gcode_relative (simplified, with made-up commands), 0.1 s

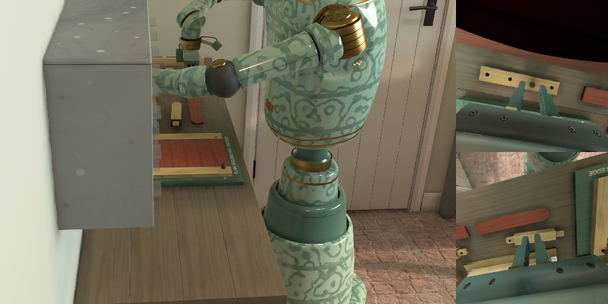R 326 -274 115, 0 0 -100, 14 99 0, 12. L 601 -3 45, 26 -5 -97, -15 -99 1, 28. Base. Camera 777 1682 867, -26 -86 -44, -96 27 4

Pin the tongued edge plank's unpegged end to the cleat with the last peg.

T2 G91 G1 X1.8 Y-0.2 Z-6.8
